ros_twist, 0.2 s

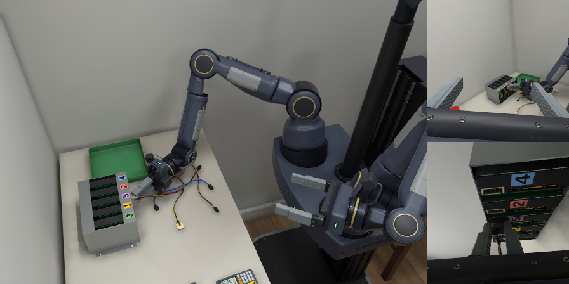R 636 -121 871, 82 58 -1, -1 0 -100, 20. L 332 230 1182, 73 -68 -7, -67 -71 -23, 110. Camera 648 693 1845, -22 -69 -69, -95 30 0

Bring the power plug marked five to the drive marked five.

right_twist: {linear: {x: -0.008, y: 0.002, z: -0.004}, angular: {x: 0.00, y: 0.00, z: 0.02}}
right_gripper: {position: 0.035}
left_twist: {linear: {x: 0.002, y: -0.001, z: 0.000}, angular: {x: 0.00, y: 0.00, z: 0.00}}
left_gripper: {position: 0.110}
